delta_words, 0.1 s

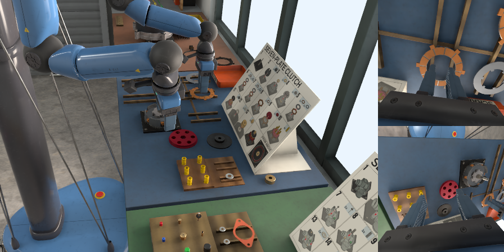R -40 534 815, -2 94 35, -33 -34 88, 63. L 83 660 1220, 0 100 0, -20 0 98, 25. Base. Camera 697, 3 57 82, 100 -4 0

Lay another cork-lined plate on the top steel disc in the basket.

R right 0 L down 12 tipaway 0 B500500500
